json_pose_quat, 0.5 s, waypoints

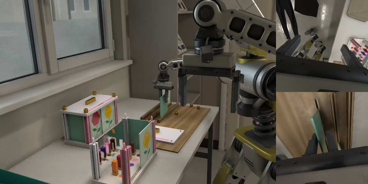R 170 -611 123, 1 -2 -100, 74 -68 2, 24. L 380 301 413, 0 0 -100, 71 -71 0, 110. Base. Camera 686 859 626, -23 -93 -28, -97 25 -4
{"right": {"position": [0.170, -0.611, 0.123], "rotation": [0.009, 0.915, 0.403, 0.000], "gripper": 0.024}, "left": {"position": [0.380, 0.301, 0.413], "rotation": [0.001, -0.923, -0.384, 0.001], "gripper": 0.110}, "base": [0.000, 0.000, 0.000]}

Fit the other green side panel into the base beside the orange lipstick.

{"right": {"position": [0.170, -0.612, 0.123], "rotation": [0.007, 0.915, 0.403, 0.004], "gripper": 0.000}}
